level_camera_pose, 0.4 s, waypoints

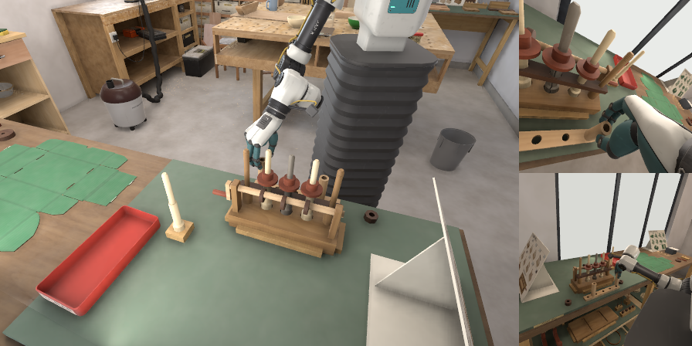R 13 491 633, 0 100 0, -76 0 -65, 18, tips 15 31 123, 24 65 125, 6 63 124, -10 43 56, -22 41 51. Base. Camera 607, 0 65 76, 100 -1 0
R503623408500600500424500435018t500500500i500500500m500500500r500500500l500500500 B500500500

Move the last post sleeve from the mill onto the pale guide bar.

R503626409500600500424500435003t500509498i499493498m500496499l501499501
